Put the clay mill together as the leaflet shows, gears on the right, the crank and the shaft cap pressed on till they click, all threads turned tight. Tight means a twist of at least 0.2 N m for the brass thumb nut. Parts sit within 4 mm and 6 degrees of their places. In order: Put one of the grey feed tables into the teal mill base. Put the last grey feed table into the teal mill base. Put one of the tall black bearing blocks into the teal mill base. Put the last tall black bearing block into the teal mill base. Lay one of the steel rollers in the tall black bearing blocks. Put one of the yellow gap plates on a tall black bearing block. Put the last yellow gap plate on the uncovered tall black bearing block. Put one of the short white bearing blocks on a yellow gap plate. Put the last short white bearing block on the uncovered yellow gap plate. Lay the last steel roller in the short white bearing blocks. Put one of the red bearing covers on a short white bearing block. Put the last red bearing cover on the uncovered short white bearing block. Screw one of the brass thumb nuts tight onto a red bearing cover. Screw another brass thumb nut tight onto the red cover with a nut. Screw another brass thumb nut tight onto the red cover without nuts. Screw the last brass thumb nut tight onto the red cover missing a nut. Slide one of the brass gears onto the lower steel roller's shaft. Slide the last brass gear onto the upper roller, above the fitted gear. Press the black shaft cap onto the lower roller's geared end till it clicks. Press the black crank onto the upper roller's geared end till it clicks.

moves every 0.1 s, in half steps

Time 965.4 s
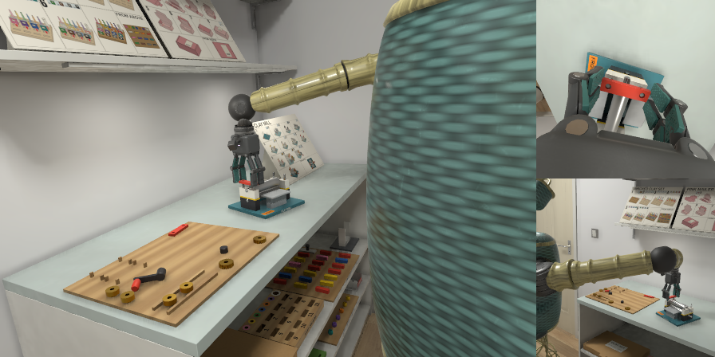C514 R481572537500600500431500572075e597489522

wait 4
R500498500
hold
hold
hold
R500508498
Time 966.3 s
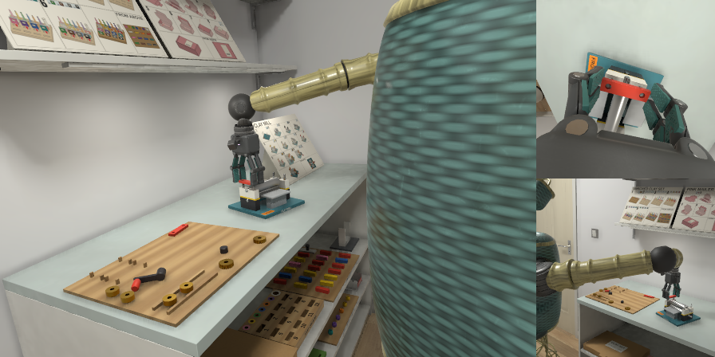C514 R480571537500600500431500572075e597488522

R500516498
R500520498
R500516500
hold
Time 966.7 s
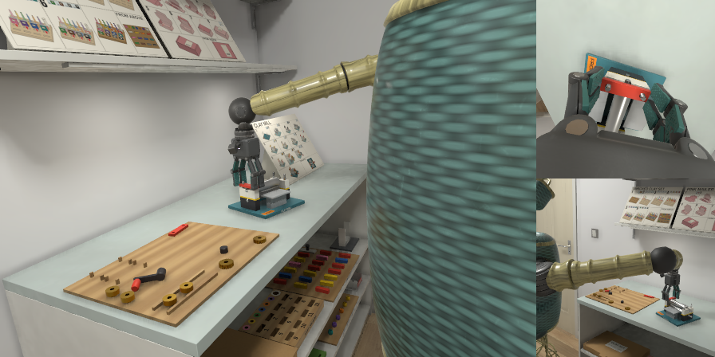C514 R481575537500600500431500572075e596490522

R502502500
hold
hold
R500500500
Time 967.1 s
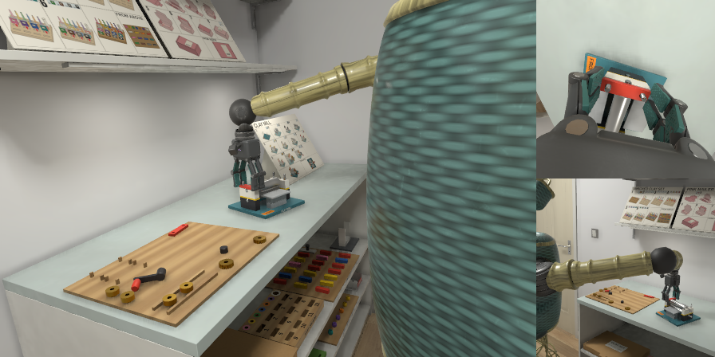C514 R481575537500600500431500572075e596490522

R500500500500500500511
hold
hold
hold
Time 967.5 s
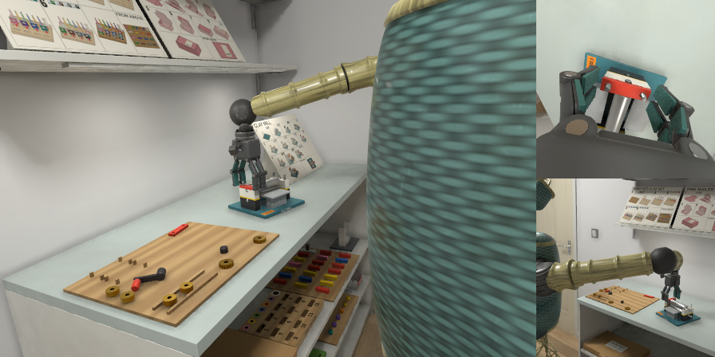C514 R481575537500600500431500572086e596490522

R497494497
R493480494500502500500
R484472488500508500500e490494498
R469482476500518500500
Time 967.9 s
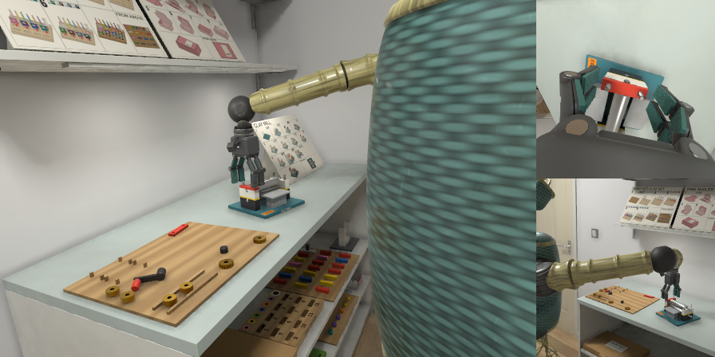C514 R479572536499600500433500574086e596489522

R454500467500528500500
R444510460500534500500
R442512458500536500503e441500490
R443512456500536500500e441502488
